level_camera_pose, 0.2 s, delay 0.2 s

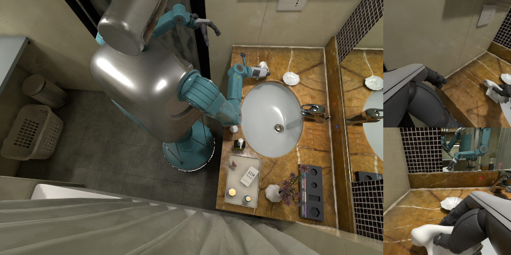R 288 1019 710, 39 71 59, 89 -11 -45, 11, tips 16 29 125, 21 52 126, 4 58 124. L 3 849 820, 48 70 -53, -54 -25 -81, 96, tips 15 12 123, 21 -106 124, 4 -106 125. Base. Camera 1880, -13 93 34, 99 13 0
R572755428539571559589489455011t500500500i500500500m500500500 L501712455548570447446475419096t500500500i500500500m500500500 B500500500

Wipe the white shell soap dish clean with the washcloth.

R594750422540571558589486456000t503537484i497473486m500491496
